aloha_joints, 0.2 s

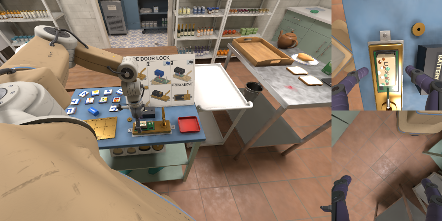R joints 36 2 20 79 -22 -115 -87, 458 -364 947, 0 0 -100, 0 100 0, 126, tips 0 -74 146, 0 74 147. L joints 91 68 -118 111 -64 -9 -3, 292 428 917, 0 0 -100, 69 73 0, 68, tips 0 43 146, 0 -42 146. Torso joints 607. Base. Head 42 48. Camera 72 54 1477, 50 45 -74, 67 -74 0
[1.593, 1.189, -2.058, 1.937, -1.125, -0.159, -0.049, 0.54, 0.000, 0.043, 0.146, 0.000, -0.042, 0.146, 0.620, 0.043, 0.341, 1.381, -0.387, -2.008, -1.522, 1.00, 0.000, -0.074, 0.146, 0.000, 0.074, 0.147, 0.607, 0.000, 0.000, 0.000, 0.734, 0.836]

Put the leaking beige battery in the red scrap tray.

[1.594, 1.190, -2.058, 1.937, -1.125, -0.158, -0.050, 0.35, 0.000, 0.031, 0.146, 0.000, -0.030, 0.146, 0.620, 0.043, 0.341, 1.381, -0.387, -2.008, -1.522, 1.00, 0.000, -0.074, 0.146, 0.000, 0.074, 0.147, 0.607, 0.000, 0.000, 0.000, 0.734, 0.836]
